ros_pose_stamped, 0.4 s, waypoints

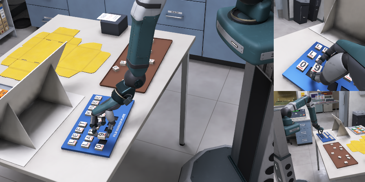R 635 109 43, 16 40 -90, 93 -38 0, 12, tips 15 29 124, 15 67 125, 7 45 63. Base. Camera 689 1049 937, -16 -78 -61, -97 23 -5
pose: {position: {x: 0.6351, y: 0.1088, z: 0.0432}, orientation: {x: -0.810, y: -0.545, z: -0.181, w: 0.123}}
gripper: {position: 0.0119}
thumb: {thumb_x: 0.0151, thumb_y: 0.0287, thumb_z: 0.1238}
index: {index_x: 0.0149, index_y: 0.0668, index_z: 0.1248}
middle: {middle_x: 0.0067, middle_y: 0.0445, middle_z: 0.0632}
base: {forward: 0.0000, left: 0.0000, turn_left: 0.000}

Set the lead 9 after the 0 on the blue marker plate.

pose: {position: {x: 0.6378, y: 0.1158, z: 0.0411}, orientation: {x: -0.806, y: -0.549, z: -0.183, w: 0.124}}
gripper: {position: 0.0000}
thumb: {thumb_x: 0.0161, thumb_y: 0.0402, thumb_z: 0.1208}
index: {index_x: 0.0170, index_y: 0.0566, index_z: 0.1225}
middle: {middle_x: 0.0067, middle_y: 0.0445, middle_z: 0.0631}
